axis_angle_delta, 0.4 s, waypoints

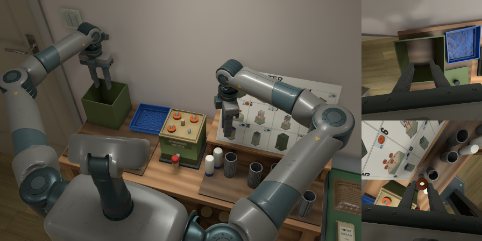R 592 -111 224, 0 -1 -100, -89 -45 0, 33. L 696 467 198, 0 0 -100, 6 -100 0, 46. Base. Camera -257 -295 1175, 64 27 -72, 35 -94 -4

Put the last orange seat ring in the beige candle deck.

right position: -0.1 11.7 1.0; rotation: 0.00 0.00 -1.00 54.5; gripper: 2.8
left position: 0.0 0.0 0.0; rotation: 0.83 -0.14 0.55 0.3
base: 0.0 -0.1 0.0
